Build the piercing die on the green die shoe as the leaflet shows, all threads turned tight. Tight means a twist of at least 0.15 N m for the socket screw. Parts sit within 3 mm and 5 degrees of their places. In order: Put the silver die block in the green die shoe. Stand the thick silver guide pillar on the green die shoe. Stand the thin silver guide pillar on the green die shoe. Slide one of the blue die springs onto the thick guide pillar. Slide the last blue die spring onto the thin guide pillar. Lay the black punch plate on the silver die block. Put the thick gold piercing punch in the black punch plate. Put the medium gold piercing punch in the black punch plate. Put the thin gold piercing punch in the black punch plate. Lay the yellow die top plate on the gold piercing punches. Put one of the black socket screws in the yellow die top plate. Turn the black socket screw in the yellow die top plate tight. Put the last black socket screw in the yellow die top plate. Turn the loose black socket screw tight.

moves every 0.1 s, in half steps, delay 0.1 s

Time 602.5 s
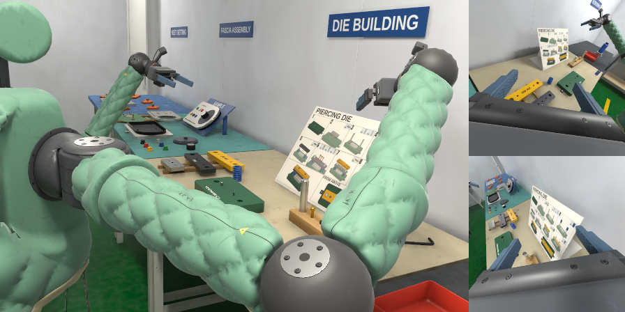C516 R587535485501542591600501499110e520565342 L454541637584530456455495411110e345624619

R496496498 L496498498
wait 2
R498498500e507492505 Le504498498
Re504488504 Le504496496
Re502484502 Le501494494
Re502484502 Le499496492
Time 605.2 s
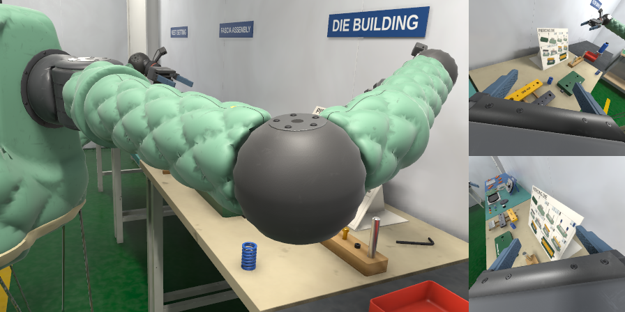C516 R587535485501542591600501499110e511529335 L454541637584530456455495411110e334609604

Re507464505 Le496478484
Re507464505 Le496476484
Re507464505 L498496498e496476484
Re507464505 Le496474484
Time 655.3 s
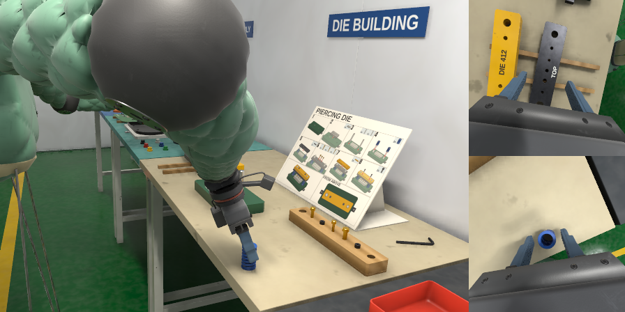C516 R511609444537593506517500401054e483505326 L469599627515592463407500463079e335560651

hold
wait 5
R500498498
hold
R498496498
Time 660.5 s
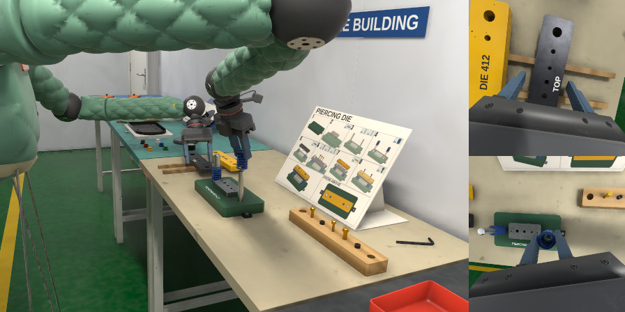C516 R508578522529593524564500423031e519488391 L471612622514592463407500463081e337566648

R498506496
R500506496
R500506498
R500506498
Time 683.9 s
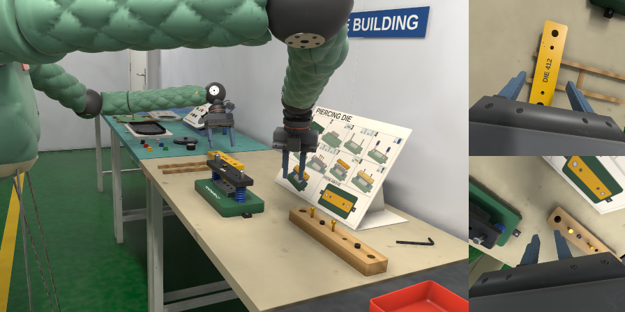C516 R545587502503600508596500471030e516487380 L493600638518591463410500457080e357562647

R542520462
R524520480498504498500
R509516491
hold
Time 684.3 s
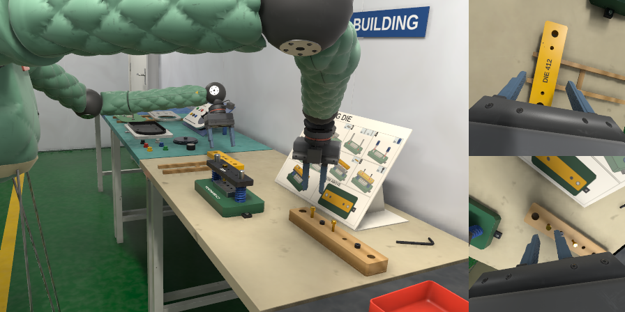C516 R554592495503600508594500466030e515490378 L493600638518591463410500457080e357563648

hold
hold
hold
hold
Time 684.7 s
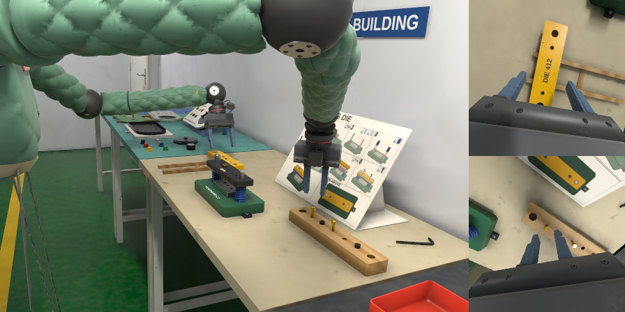C516 R554593495503600508594500465030e515490378 L493600638518591463410500457080e357563648

hold
R498496500
hold
R496496500
hold
R498498498
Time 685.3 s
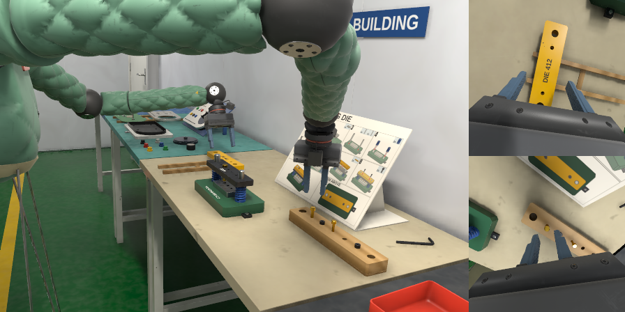C516 R554592496503600508594500465030e515490378 L493600638518591463410500457080e357563648

R500502498
R500516500
R500532502502502500500
R500542504
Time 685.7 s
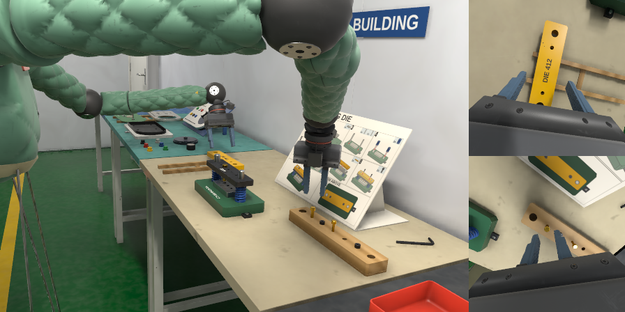C516 R554595496503600508594500465030e516492379 L493600638518591463410500457080e357563648

R500544502
R498534502
R498522500
hold
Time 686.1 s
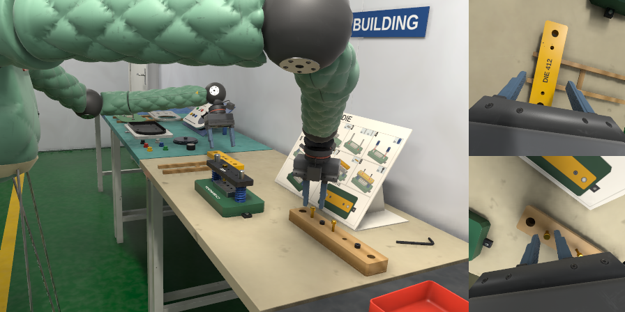C516 R554603497503600509594500465030e517496381 L493600638518591463410500457080e357563648

hold
hold
hold
R498498500500500500470
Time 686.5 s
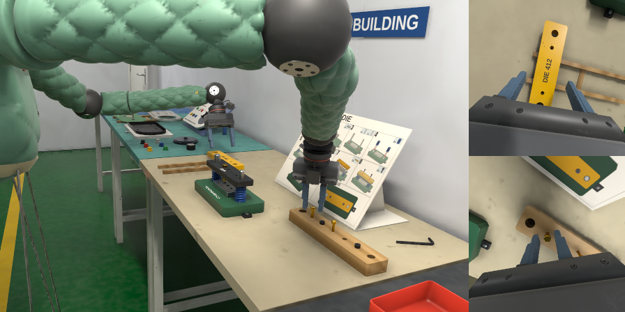C516 R554604497503600509594500465030e517496381 L493600638518591463410500457080e357563648

hold
hold
hold
R500492498
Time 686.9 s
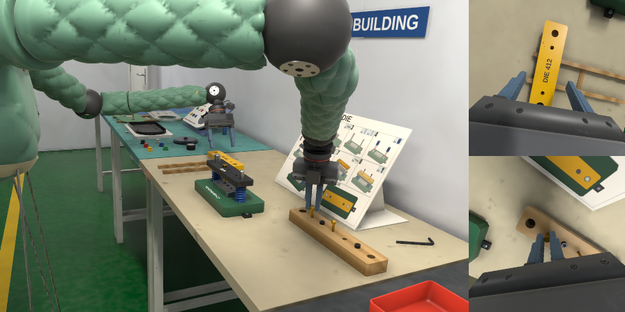C516 R554604497503600509594500465013e517496381 L493600638518591463410500457080e357563648

R500478498e503494512
R498464498e503488510
R496454500e503482512
R487446507500496500500e503480512
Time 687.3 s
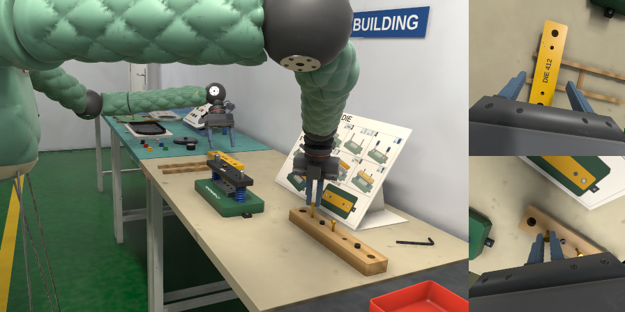C516 R554598497503600509594500465013e516492380 L493599638518591463410500457080e357562648

R464448526500492500500
R444444546500488500500
R427450559498486500500
R422458564500484502500 L498498500
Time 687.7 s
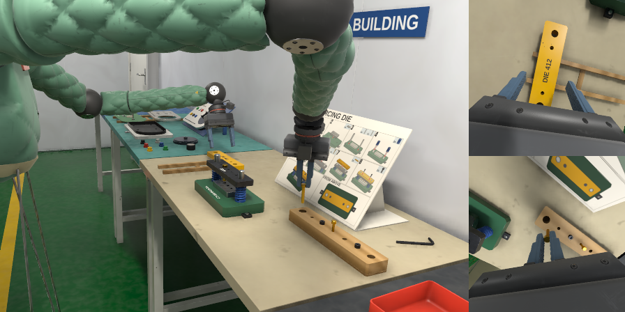C516 R546589503503600509596500471013e517489382 L493600638518591463410500457080e357563648

R420462566500484502500e516486561
R420462564500484500500e514480565
R418462564500484500500e515484567
R416464564500484500500e513488569
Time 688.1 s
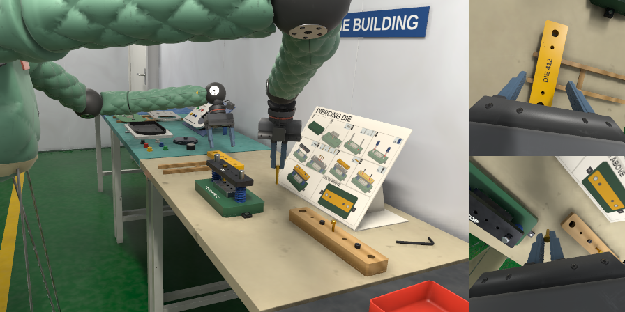C516 R527581519502600509599500483013e519483394 L493600638518591463410500457080e357563647

R420462564500484500500e513490569
R418464566500484500500e511490573
R422464564502484502500e509490573
R423472560502484502500e507494574
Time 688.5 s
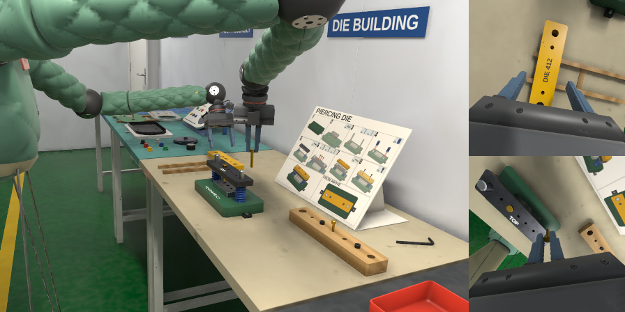C516 R510574533500600509600500495013e521479408 L493600638518591463410500457080e357563648

R435480551500486500500e506498566
R446492541500490500500e506504560
R464506526500494500500e504510546
R483512512500496500500
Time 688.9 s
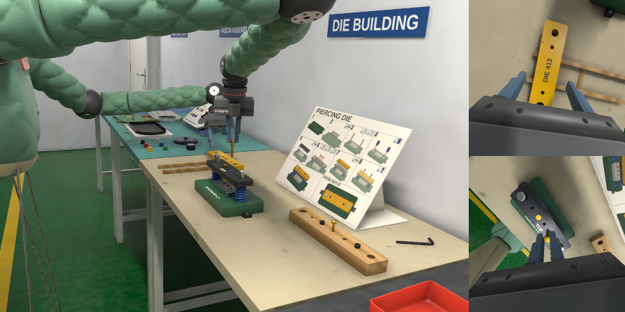C516 R499572542500600509600500503013e521478418 L493600638518591463410500457080e357562647

R492508501
hold
R500496496502500500500
hold
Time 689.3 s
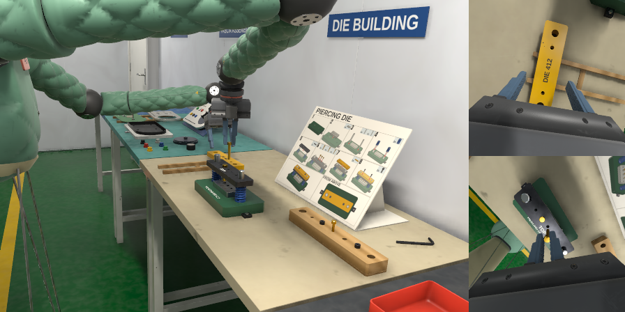C516 R498574542500600509600500504013e521478419 L493600638518591463410500457080e357562648

hold
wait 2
R500498496
hold
hold
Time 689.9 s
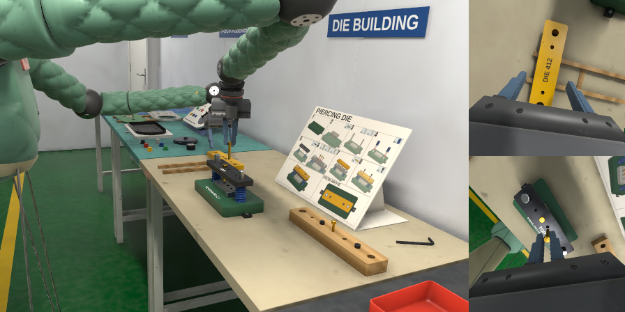C516 R499574542500600509600500504013e521478419 L493600638518591463410500457080e357562648

R500496496
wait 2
R498508498500500502500
R498522498502500504500
R498530496
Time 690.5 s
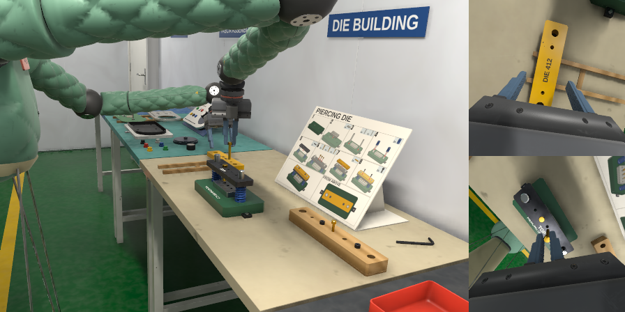C516 R499575542499600509600501504013e522480419 L493600638518591463410500457080e357562648

R498526496
R498516498
R498508498
hold
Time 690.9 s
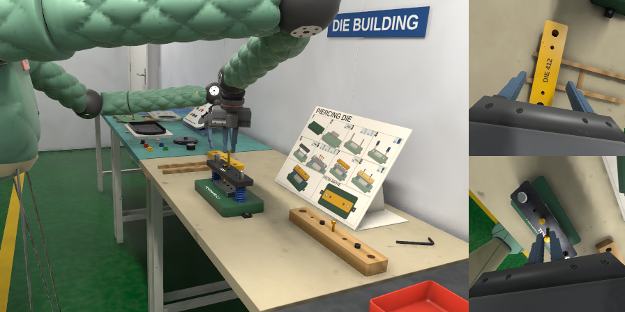C516 R499580542498599510600502504013e522483419 L493600638518591463410500457080e357562648

hold
hold
R500498496
R500500498
R500502498500502502500
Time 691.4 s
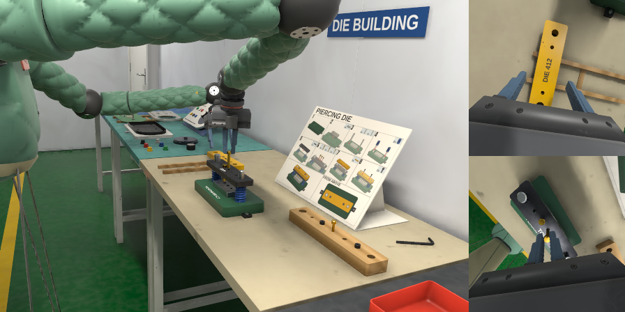C516 R499580542498599510600502504013e522483419 L493600638518591463410500457080e357562648

R500504498
R500506496
R498508496
R498510496
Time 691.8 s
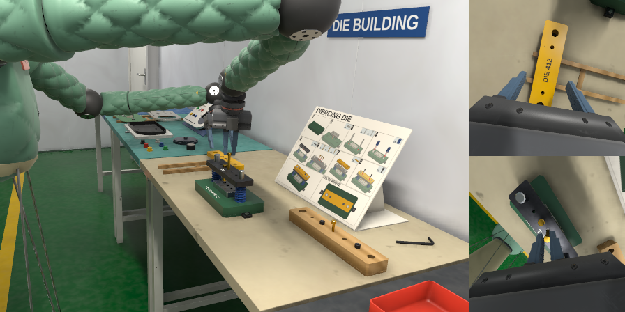C516 R499582542497599510600503503013e522485419 L493600638518591463410500457080e357562648

R498510498
R500508498
R500508498
R500508496e501508512
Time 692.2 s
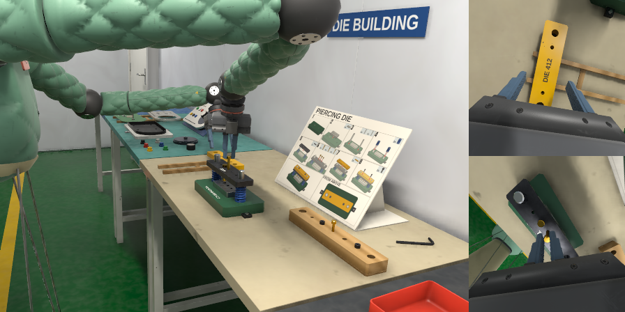C516 R499584542497599510600502503013e522486420 L493600638518591463410500457080e357562648

R498510496
R498508498
R498510498
R500508496
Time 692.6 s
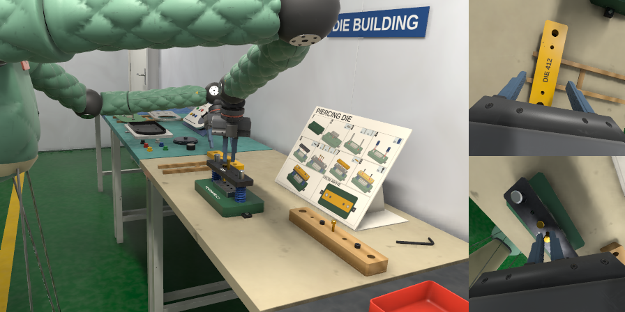C516 R499587543497599510600502503013e522487421 L493600638518591463410500457080e357562648

R498510496
R498510496
R498510498
R500508498
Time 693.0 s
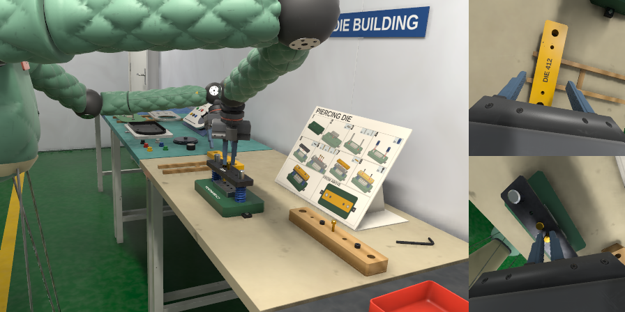C516 R499590542497599510600503503013e523488421 L493600638518591463410500457080e357562648

R500508496
R498510496
R498510498
R500508498
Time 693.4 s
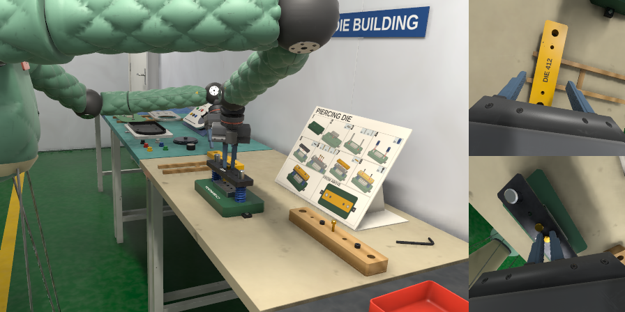C516 R499592542497599510600503503013e523490421 L493600638518591463410500457080e357562648

hold
hold
R500498498
hold
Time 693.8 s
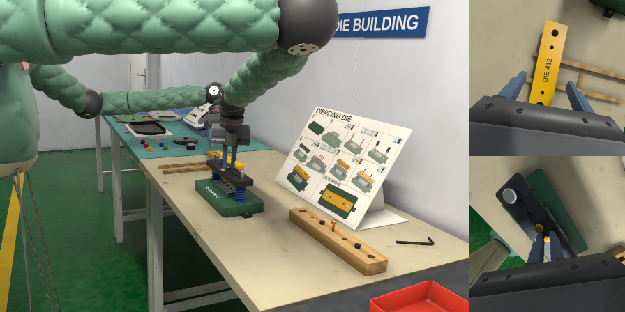C516 R499593542497599510600502503013e523490422 L493600638518591463410500457080e357562647

hold
hold
hold
hold
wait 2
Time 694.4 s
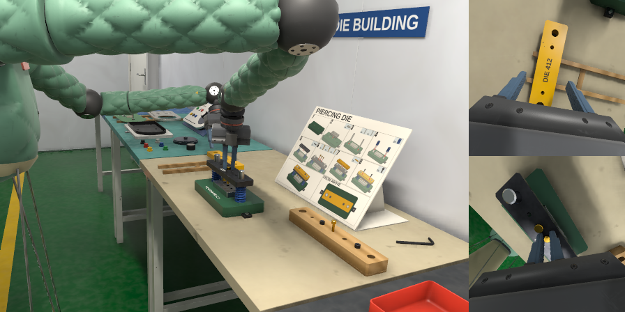C516 R499593543497599510600503503013e523490422 L493600638518591463410500457080e357562648

hold
R498496496500500500516
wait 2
R500498498
R500492496
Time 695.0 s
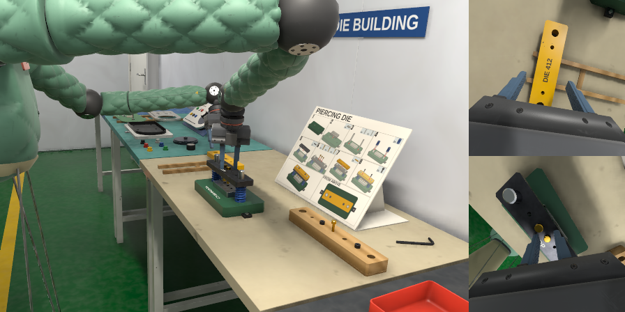C516 R499592542497599510600503503029e523490421 L493600638518591463410500457080e357562648

R499476494
R507458485502500498500
R523450468502504498500
R541454448500508500500
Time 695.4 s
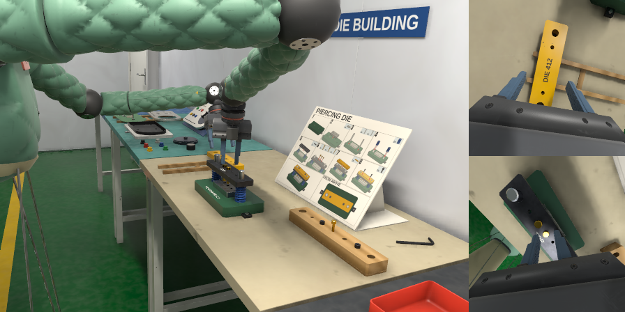C516 R501586540498599511600502502029e522486416 L493600638518591463410500457080e357562648

R558466432500510500500e493490432
R567482423500512500500e491496431
R570496419498512500500e489502433
R572502419498512500500
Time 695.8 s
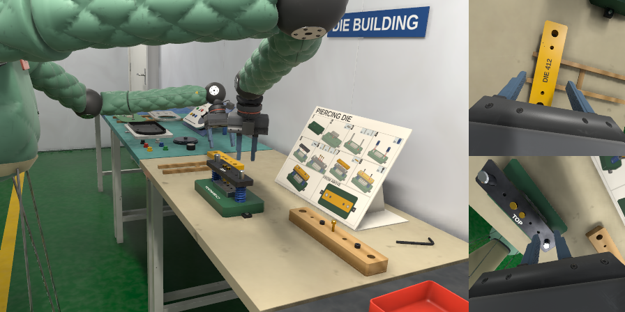C516 R512581527499599511600502495029e521484404 L493600638518591463410500457080e357562647

R573504421498514498500
R572506419500514498500
R570510419500512500500e486512443
R572510419500512500500
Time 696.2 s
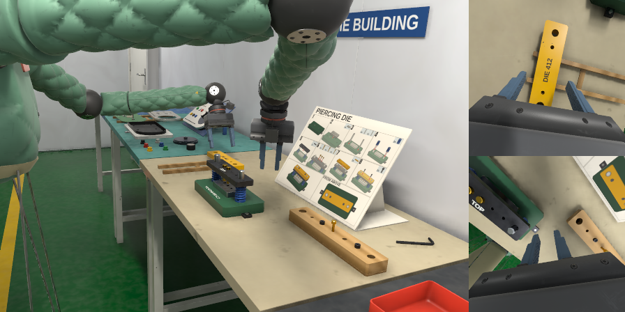C516 R530584509500599510599502484029e517486384 L493600638518591463410500457080e357563648

R572508419498514498500
R570510419498514498500
R573506421498514498500e486514459
R571508423500512500500e489512471
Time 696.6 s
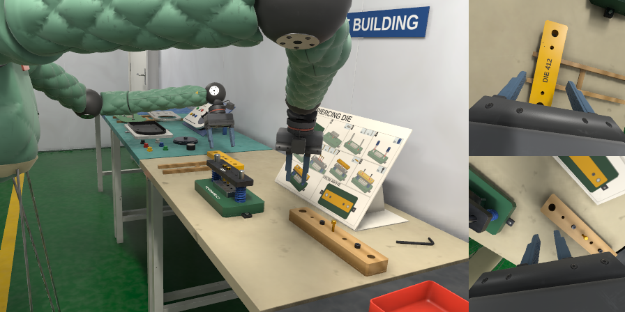C516 R545586493501600509597501475029e513488372 L493600638518591463410500457080e357563648

R571510423500512500500e489510473
R563514429500512498500
R552518441498510498500
R538520456498508498500
